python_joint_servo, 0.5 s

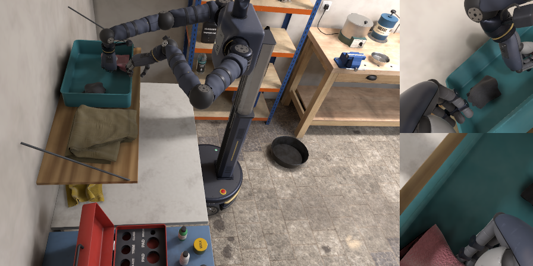R joints 82 -12 -80 20 71 -89 -59, 646 -46 1143, 1 -68 -74, -1 74 -68, 2, tips 16 31 126, 22 48 125, 4 48 125, -12 47 121, -28 48 109. L joints 90 57 -86 130 47 -74 71, 518 169 1272, 21 -3 -98, -97 12 -21, 32, tips 15 -23 124, 21 -70 125, 4 -70 125, -12 -71 122, -27 -73 109. Torso joints 920. Base. Camera 464 1384 2204, -16 -66 -73, -99 10 13
right.servo_j([1.433, -0.209, -1.390, 0.352, 1.244, -1.561, -1.028])
right.gripper.move(0.002)
right.move_thumb(0.016, 0.031, 0.126)
right.move_index(0.022, 0.048, 0.125)
right.move_middle(0.004, 0.048, 0.125)
right.move_ring(-0.012, 0.047, 0.121)
right.move_little(-0.028, 0.048, 0.109)
left.servo_j([1.575, 0.996, -1.497, 2.262, 0.826, -1.290, 1.235])
left.gripper.move(0.032)
left.move_thumb(0.015, -0.023, 0.124)
left.move_index(0.021, -0.070, 0.125)
left.move_middle(0.004, -0.070, 0.125)
left.move_ring(-0.012, -0.071, 0.122)
left.move_little(-0.027, -0.073, 0.109)
torso.move(0.920)
base.move(0.000, 0.000, 0.000)

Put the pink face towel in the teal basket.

right.servo_j([1.429, -0.211, -1.384, 0.344, 1.247, -1.553, -1.034])
right.gripper.move(0.000)
right.move_thumb(0.017, 0.059, 0.115)
right.move_index(0.019, 0.036, 0.119)
right.move_middle(0.004, 0.042, 0.122)
right.move_ring(-0.013, 0.047, 0.122)
right.move_little(-0.028, 0.049, 0.109)
left.move_thumb(0.015, -0.023, 0.125)
left.move_middle(0.004, -0.071, 0.126)
